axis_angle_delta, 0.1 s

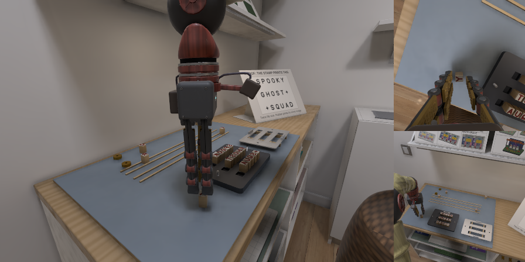R 325 378 71, 1 -1 -100, 77 -64 1, 28. Camera 68 533 261, 83 -47 -31, -50 -86 -3

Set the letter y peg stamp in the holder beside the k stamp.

position: 0.0 0.0 -0.2; rotation: 0.72 0.40 0.57 0.2
